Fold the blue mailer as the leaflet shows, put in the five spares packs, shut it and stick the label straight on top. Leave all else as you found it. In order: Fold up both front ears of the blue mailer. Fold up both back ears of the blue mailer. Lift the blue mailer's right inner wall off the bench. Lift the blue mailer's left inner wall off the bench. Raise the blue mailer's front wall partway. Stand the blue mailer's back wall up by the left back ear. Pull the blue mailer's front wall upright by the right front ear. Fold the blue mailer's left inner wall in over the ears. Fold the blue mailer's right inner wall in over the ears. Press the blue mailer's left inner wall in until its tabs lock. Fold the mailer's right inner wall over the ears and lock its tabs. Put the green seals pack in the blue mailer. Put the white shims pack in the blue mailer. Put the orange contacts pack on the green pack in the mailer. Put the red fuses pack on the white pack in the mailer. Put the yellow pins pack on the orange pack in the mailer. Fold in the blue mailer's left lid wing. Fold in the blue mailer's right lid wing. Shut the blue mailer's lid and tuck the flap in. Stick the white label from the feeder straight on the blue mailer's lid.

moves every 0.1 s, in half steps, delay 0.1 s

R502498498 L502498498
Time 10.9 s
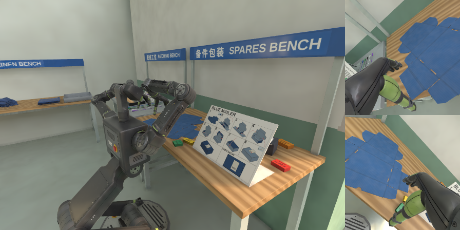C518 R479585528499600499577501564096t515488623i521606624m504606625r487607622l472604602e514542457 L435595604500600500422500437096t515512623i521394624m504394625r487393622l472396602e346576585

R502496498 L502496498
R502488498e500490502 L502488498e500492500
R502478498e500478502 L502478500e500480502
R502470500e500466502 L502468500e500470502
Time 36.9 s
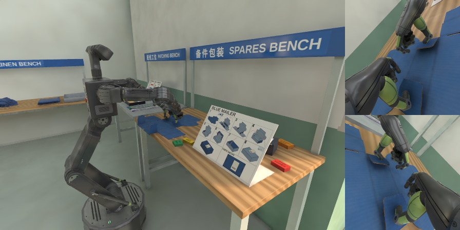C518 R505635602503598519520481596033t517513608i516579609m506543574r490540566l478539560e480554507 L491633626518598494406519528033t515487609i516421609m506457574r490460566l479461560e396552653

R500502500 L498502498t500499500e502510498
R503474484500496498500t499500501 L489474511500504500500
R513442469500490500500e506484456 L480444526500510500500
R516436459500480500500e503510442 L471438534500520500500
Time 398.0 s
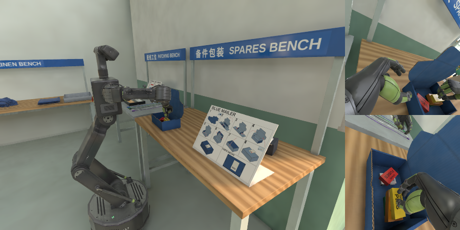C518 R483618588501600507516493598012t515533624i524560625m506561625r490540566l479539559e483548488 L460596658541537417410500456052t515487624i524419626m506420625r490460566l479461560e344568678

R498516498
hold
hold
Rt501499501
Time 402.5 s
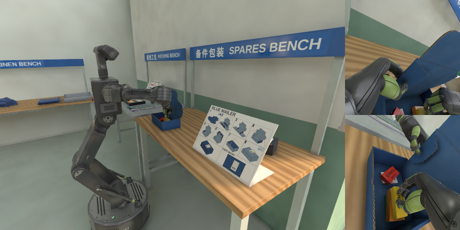C518 R483618589501600507515493599012t515533624i524560625m506561625r490540566l479539559e483548489 L486599628541537417410500456002t516462621i522446623m507444622r490460561l479460555e373567678

L506498495t501481493i498512496m499511496r500500497l500500498
Rt501497501 L506498495t501480492i498513496m498512496l500500498
L509498493t501481493i498512496r500499497l500499498
L509500493t500484494i499511496m499509496l500499498
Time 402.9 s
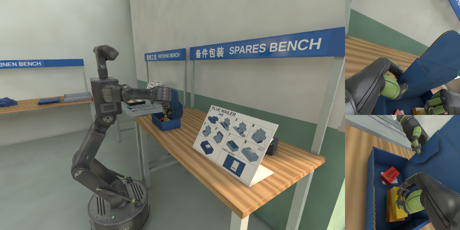C518 R482618589502600507515493599012t514533624i524560625m506561625r490540566l479539559e483548489 L487599629541537417410500456001t516463622i523447624m504446623r490460558l479460553e374568678

L507500493t500487495i499507497m501506497
Lt499490497i499505498m501504498r500499499l500499499
Rt502497501 Lt499493498i499503499m501502499l500499499
Lt498496499i500503499r499499499
Lt498497499m500502499r499499499
L498500496t499498500i500502500m500501500r500499500
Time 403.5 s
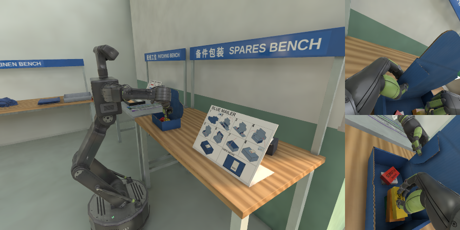C518 R483618589502600507515493599012t515533624i524560625m506561625r490540566l479539559e483548489 L488599629541537417410500456003t516464622i523447624m506446623r490458556l478458551e374568678

L492500503t500499500i499500500m499500500r501500501
L487500511t501501500i500498500m500498500
L484500519t500503499i500496499m500496499r500501500
L482500527t500505500i500492500m500492500r500501502l500501502
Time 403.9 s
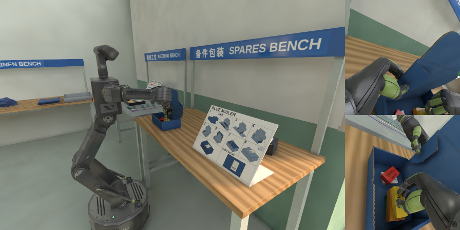C518 R483618588501600507515493599011t515534624i524560625m506561625r490540566l479539559e483548489 L486599630541537417410500456009t516467623i523444625m506443624r491458557l478458551e371571677

L479498532t500506500i500490500m500491500r500503503e474506502
L475496536t500506501i500491500m500493501r500501506l501502506
Rt501495502 L470494542t500502501i500496500m501497501l500501503
L470496542t500499501i500500501r499500503
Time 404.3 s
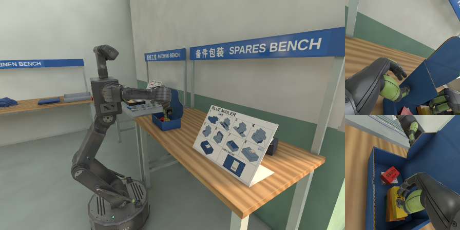C518 R483618588502600507515493599011t515534624i524560625m506561625r490540566l479539559e483548489 L482599638541537417410500456025t515474624i523434625m506434624r491460561l478460555e364572678

L475494538r499500502l501501503
L482494525r500500502
L491496509r500500502l501501503
Lr500500502l500500502
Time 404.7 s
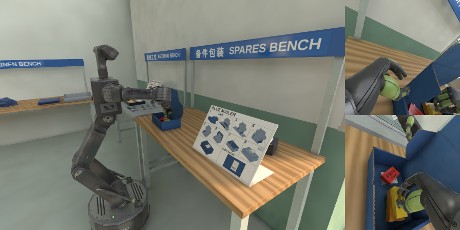C518 R483618589502600507515493599012t515533625i524560625m506561625r490540566l479539559e483548489 L477598645541537417410500456023t515473624i523434626m507434625r490460564l479461558e360573678

hold
hold
Rt501495501
R497512492500502500500t502489500i500506500m500505500 L492498497t500495500i500505500m500504500
R496480482500508500500t502475499i500517500m500517500 L458496494500502500500
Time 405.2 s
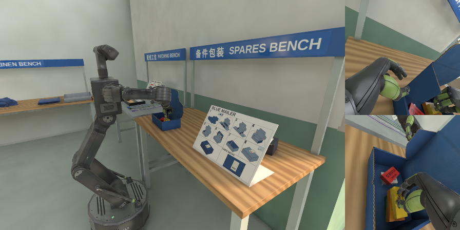C518 R483618589502600507515493599012t515533625i524560626m506561625r490540566l479539559e483548488 L477598645541537417410500456023t515472624i523434626m507434625r490460566l479461560e359573678

R493446469500516502500t502469498i500518500m500519500 L423494489502504500500m500505500
R495426459503520506500t500481499i500514500 L419490481510506503500t500497499i500503499m500501500
R500436450505518512500t498498500 L438492473520508506500t500492498i500505499m500503499r500499498l500500498
R513456439508518521500t498506501 L463494465527512508500t500499500i500501500m500501500r500499500l500500499
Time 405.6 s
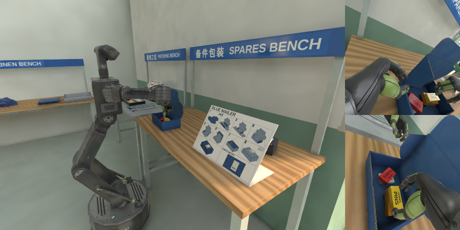C518 R482608582499600508526493596058t517506624i524579626m506580625r490540566l479539559e480544478 L463598643538542417409501458012t516467624i523440625m507438625r490460566l479461560e347566679

R524474430512520529500 L479496460533514511500t500496499i500502499m500503499r500500499l500500499
R528480426511520531500 L485496461535514511500t499504501i500497500m500500501r500500501l500500501
R526480426511518531500t500502500 L483498460535514509500
R524480426511518531500 L479498460535514509500r500500501
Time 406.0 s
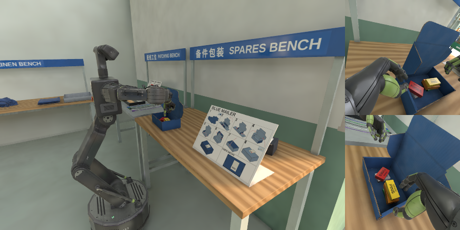C518 R486602570483597516540492591053t515512624i524580626m506581625r490540566l479539559e475544465 L458598636528560425406503467007t516464623i523442624m507441625r490460565l478461559e348560681

R522482428513520531500 L481498460535514509500e524486504
R524484434513520531500 L495500459536514507500
R527486444516520529500 L512504459536514505500
R533492465518520528500 L524506458536514503500
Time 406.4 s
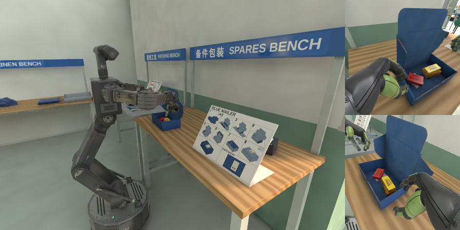C518 R490598555465589529554494584052t515513624i524580626m506581625r490540566l479539559e465547452 L455599628517579442403505478012t515467624i523439625m507440625r490460566l478461559e352557682

R536498481522522524500 L528506458536514501500
R535502491522522522500 L528508456536516501500
R533502491522522522500 L526508456538516501500
R531500491524522522500 L526508456538514501500
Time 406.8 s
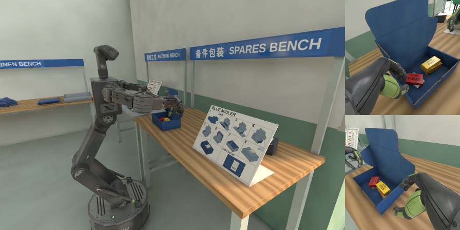C518 R499598550455574550570494571052t515513624i524580626m506581625r490540566l479539559e461551448 L461602619510594466401508492012t515467624i523439625m507440625r490460566l478461559e372560680

R533500491524524522500 L526508456536514501500
R533500491522524520500 L526508456536514501500e587490473
R533500493522522520500 L523512460534514501500
R531502493524522522500 L522534476522510500500
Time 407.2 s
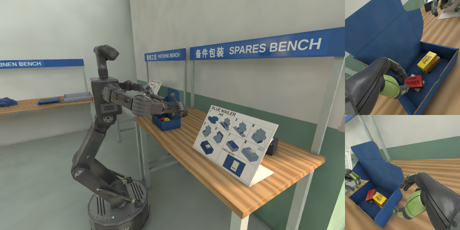C518 R505597549455559567581495559052t515513624i524580626m506581625r490540566l479539559e460553447 L466604612507599489400508503012t515467624i523439625m507440625r490460566l478461559e386559676

R529502494522522522500e494532499 L523558494510504499500
R522500496517518515500e494528499 L520572504
R512498499511512511500e498518502 L516570505
R506496501508506505500e498508500 L510552505500500500500
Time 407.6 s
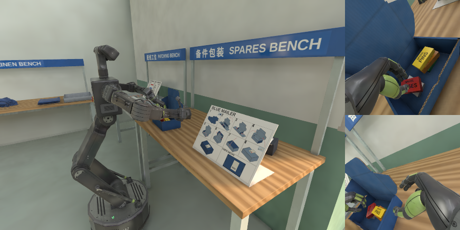C518 R512598548459541582589499545052t515513624i524580626m506581625r490540566l479539559e459559447 L471615609507600499401507508012t515467624i524439625m507440625r490460566l478461559e394564671

L502534502
L498524500
L496520500
L496520502
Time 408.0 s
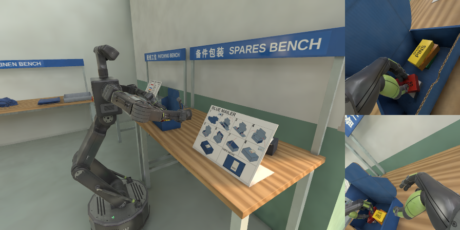C518 R513597548461537584590500543052t515513624i524580626m506581625r490540566l479539559e458560447 L473623609507600499401507508012t514467624i523439625m507440625r490460566l478461559e395568670

Lt502501501
L498520504
hold
Lt503501502
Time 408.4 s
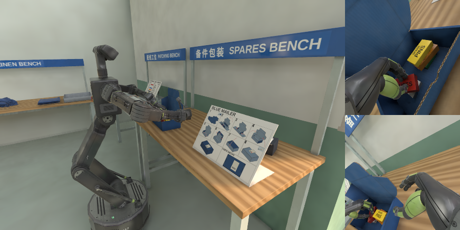C518 R513597548461537584590500543052t515513624i524580626m506581625r490540566l479539559e459560447 L473623609507600499401507509012t513466624i523439625m507440625r490460566l478461559e395568670

hold
Lt504502501
R502498504
hold
Lt504502501
hold
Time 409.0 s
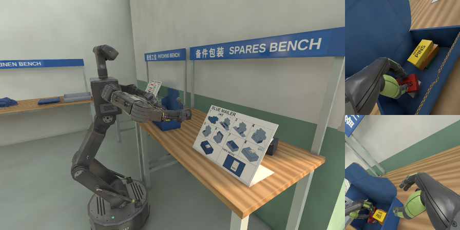C518 R513597548461537584590499543052t515513624i524580626m506581625r490540566l479539559e459560447 L473623609507600500401507509012t514467624i524439625m507440625r490460566l478461559e395568670

Lt504502501
R519504516500502500500
R557512539e532540545
R579514557500502502500e546556570
R579512561e546554578 Lt505503501
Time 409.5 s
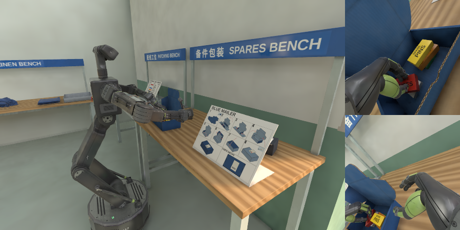C518 R521599553461537584591499542052t515513624i524580626m506581625r490540566l479539559e465567456 L473623609507600500401507509011t514466624i523439625m507440625r490460566l478461559e395568670

R561504565498502500500e538542573
R532500573e529532565
R497498564
R461500537
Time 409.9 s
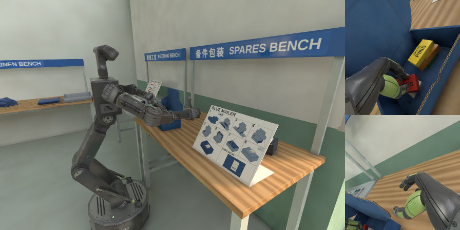C518 R531600568461538584591500542052t515513624i524580626m506581625r490540566l479539559e471574469 L473623609507600500401507509013t515467624i523439625m507440625r490460566l478461559e395568670

R441500509
R438500493
R440500497t500499500 Lt503502501
R441500511
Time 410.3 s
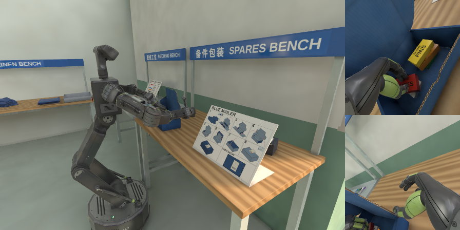C518 R520601570462538584591500541050t514516624i524580626m506581625r490540566l479539559e467572461 L473623609507600500401507509012t515467624i523439625m507440625r490460566l478461559e395568670

R444500525t501496500
R449498538
R460498547t502495501
R472498550t503494501
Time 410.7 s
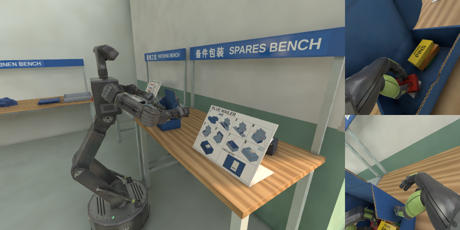C518 R509601575462538584591500541049t513516624i524580626m506581625r490540566l479539559e468570461 L473623609507600500401507509012t515467624i524439625m507440625r490460566l478461559e395568670

R482498541
hold
hold
hold
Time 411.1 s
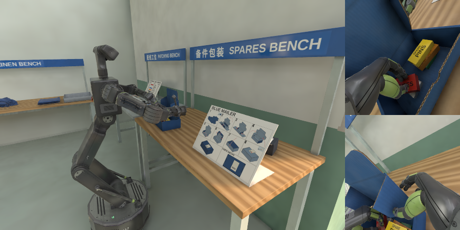C518 R506600581462538584591500541054t515511625i524580626m506581625r490540566l479539559e471568464 L473623609507600499401507509012t515467624i523439625m507440625r490460566l478461559e395568670

R497500508t501504500i500494500m500494500
R493500513t500511500i500488500m500488500
R491500515t500512500i500488500m500488500
R491500515t500512500i500487500m500488500
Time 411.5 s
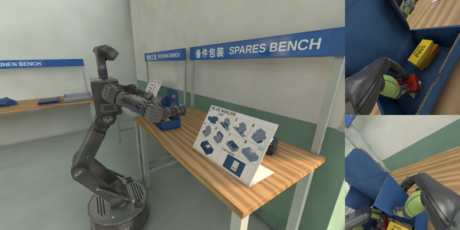C518 R506600583462538584591500541041t515516625i524572626m506572625r490540566l479539559e471567465 L473623609507600500401507509012t515467624i524439625m507440625r490460566l478461559e395568670

R495500514t499501499i500494500m500497500
R497500514t500507498i499497498m500498498r500500499
R499500512t501508498i499499498m500499498r500500498l500501498 Lt503502502
R501498512t502513498i499495499m500494499r500500497
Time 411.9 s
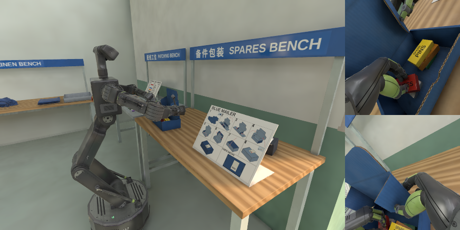C518 R505601585462538584591500541030t515521624i523566625m506567624r490540565l479539559e473566467 L473623609507600500401507509012t515467624i523439625m507440625r490460566l478461559e395568670

R503498510i500493499l500501498
R503500508t501510498i500493499m500494499r500501498l500500498 Lt503503501
R503500506t500509498i500493498m500494498r500501498
R503500506t500510498 Lt503503500
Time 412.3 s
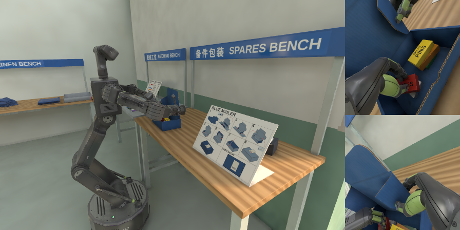C518 R506601587462538584591500541019t516528623i523562624m506563624r490541563l478540556e474566468 L473623609507600499401507509012t515466625i523439625m507440625r490460566l478461559e395568670

R503498506t500510498i499494499m499495499r500500498l501500499
R505498506t501510498i499495499m499495499
R506498504t501511497i499494499m500495499
R506500503t501512497i499494499m500495499r499501499l500501499
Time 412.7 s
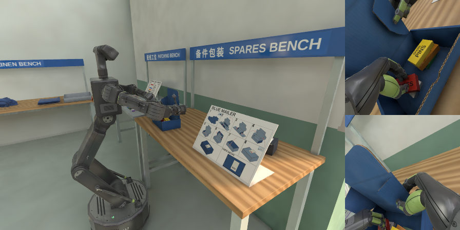C518 R507600588462538584591500541008t516534623i523557624m506557623r490541561l479540555e474566470 L473623609507600499401507509012t515467624i523439625m507440625r490460566l478461559e395568670

Rt500512497i499493499m500495499
Rt500511496i499493498m500494498r500501498l500501498
Rt500513496i499491497m500493498r500501498
Rr500501497l500501498
Rt500511497i499493498l500501498 Lt502503501
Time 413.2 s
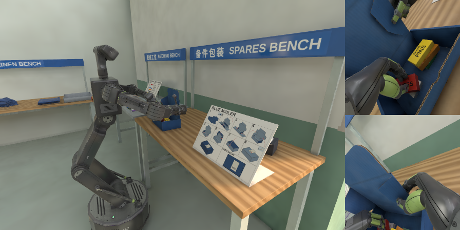C518 R507601588462538584591500541003t516536622i523554624m506555623r490542559l478541553e474567470 L473623609507600499401507509012t515467624i523439625m507440625r490460566l478461559e395568670

Rt500509497i499494499m499496499r500501498
R500500496t500505498i500497499m500498499r500500499
R501500488t500501500i500500499m500500499r500500501l500499501 Lt502504501
R504500480t500498500i500502500m500502500e491502485
